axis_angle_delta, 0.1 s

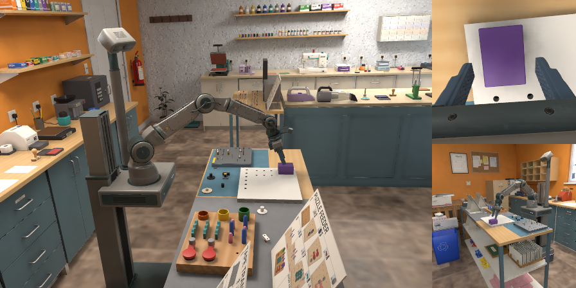R 762 213 98, 34 -1 -94, -3 -100 0, 73. Base. Camera 593 -1513 814, -10 94 -34, 99 9 -4

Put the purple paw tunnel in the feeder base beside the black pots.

position: 0.3 0.1 -0.7
base: 0.0 0.0 0.0
